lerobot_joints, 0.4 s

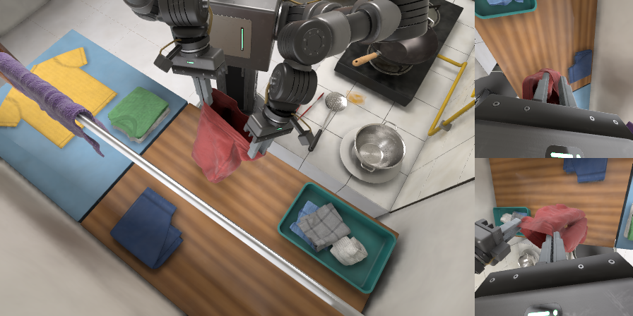R joints 149 -4 -102 77 -71 41 11, 486 65 1183, 34 18 -92, -15 -96 -25, 2. L joints 142 32 -114 100 -66 30 25, 555 205 1101, 34 -22 -91, 60 -70 39, 20. Torso joints 577. Base. Camera 841 224 1751, -37 -9 -93, -22 98 -1
{"right_j1.pos": 148.5, "right_j2.pos": -4.2, "right_j3.pos": -102.3, "right_j4.pos": 77.1, "right_j5.pos": -70.9, "right_j6.pos": 41.5, "right_j7.pos": 11.1, "right_grip.pos": 2, "left_j1.pos": 142.2, "left_j2.pos": 32.4, "left_j3.pos": -114.4, "left_j4.pos": 100.3, "left_j5.pos": -65.8, "left_j6.pos": 29.8, "left_j7.pos": 25.0, "left_grip.pos": 18, "t1.pos": 576.9, "forward.pos": 0.0, "left.pos": 0.0, "turn_left.pos": 0.0}

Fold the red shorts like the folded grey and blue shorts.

{"right_j1.pos": 149.5, "right_j2.pos": -3.9, "right_j3.pos": -102.3, "right_j4.pos": 76.7, "right_j5.pos": -71.6, "right_j6.pos": 42.0, "right_j7.pos": 11.1, "right_grip.pos": 0, "left_j1.pos": 142.5, "left_j2.pos": 34.7, "left_j3.pos": -114.5, "left_j4.pos": 100.8, "left_j5.pos": -64.8, "left_j6.pos": 29.9, "left_j7.pos": 21.0, "left_grip.pos": 18, "t1.pos": 576.9, "forward.pos": 0.1, "left.pos": 0.0, "turn_left.pos": 0.0}
